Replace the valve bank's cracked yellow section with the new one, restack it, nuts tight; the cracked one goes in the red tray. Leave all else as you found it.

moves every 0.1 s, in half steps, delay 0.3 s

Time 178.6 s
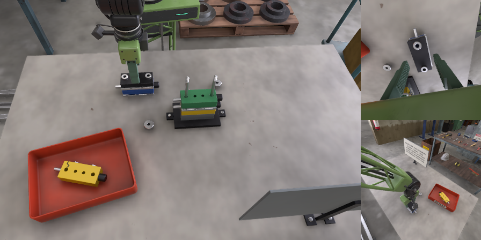C558 R476645378501600500492500600059e474498459

R500544500
R500550500
R500552500
R500546500
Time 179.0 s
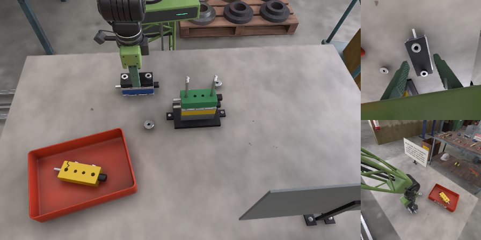C558 R476651379501600500492500600059e474500456

R500540500
R500528500
R500516500
R500508500
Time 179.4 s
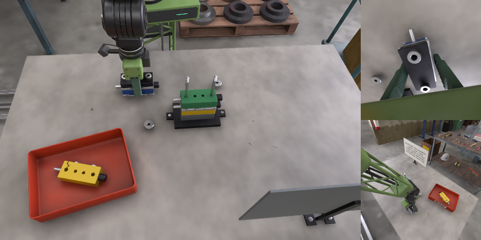C558 R476661379501600500492500600059e474504448

hold
hold
R500500500499500502460
R500500500499500502460
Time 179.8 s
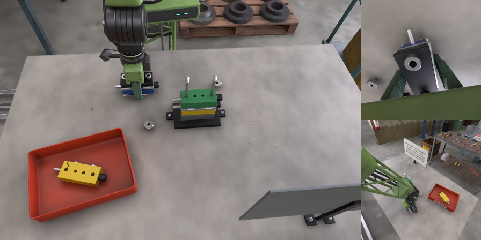C558 R476665379501600500492500600059e474506445

R500500500500500500460
R500500500501500498460
R500500500500500500490
R500500500500500500490
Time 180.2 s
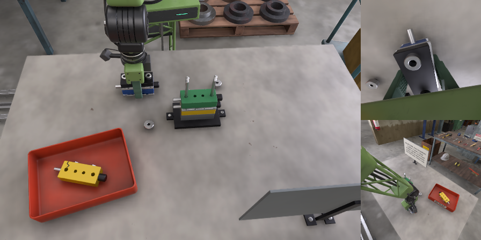C558 R476665379500600500492500600052e475506445

R500498500500500500490
R500494500
R500486500
R500476500
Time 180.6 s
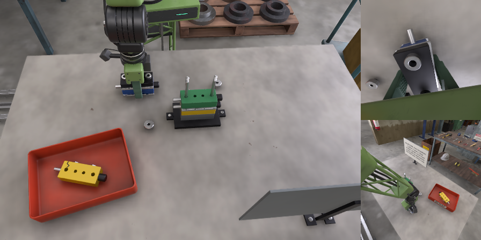C558 R476665379500600500492500600051e474506445

R500466500
R500448500
R500434500
R500418500
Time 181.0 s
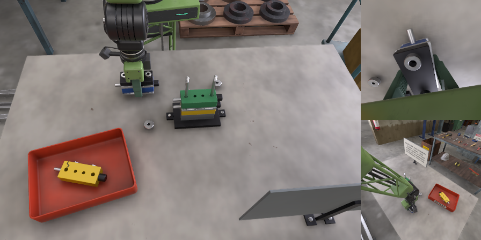C558 R476662379500600500492500600051e474505446

R500412500
R500406500
R503406499
R511410493
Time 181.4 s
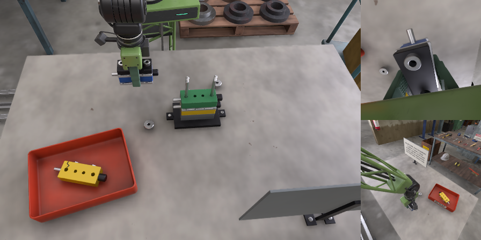C558 R476648379500600500492500600051e474500455

R523412489
R539424479
R554438472
R565454463
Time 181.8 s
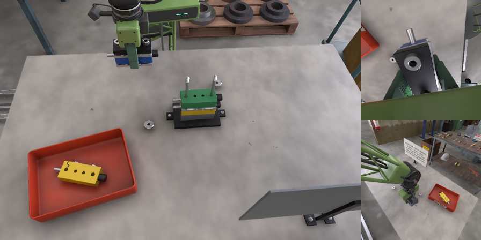C558 R478629378500600500492500600051e474494467

R572464461
R577474458
R577478458
R577478458
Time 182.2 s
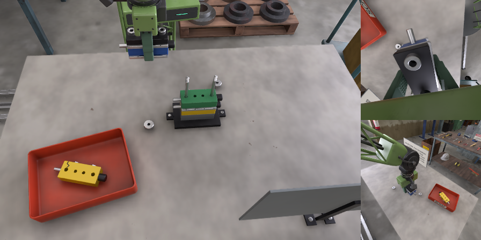C558 R490618371500600500492500600051e479493470

R577478460
R570480462
R559482467
R546494475
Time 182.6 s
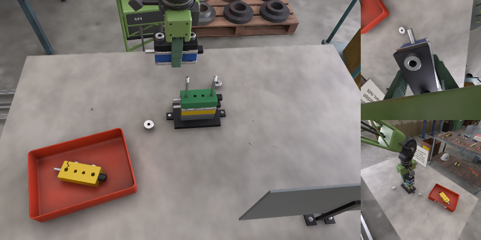C558 R507614362500600500492500600051e486496464

R535506484
R518518489
R508526494
R503522499
